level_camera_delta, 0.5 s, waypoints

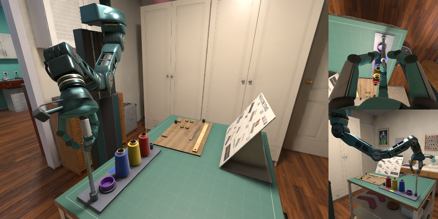R -225 233 381, 0 100 0, -67 0 74, 24, tips 0 -20 152, 18 10 153, -17 10 152. Base. Camera 452, 0 32 95, 100 0 0

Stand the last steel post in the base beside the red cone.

R512442506497483504500t500500499i500500499m500500499 B500500500
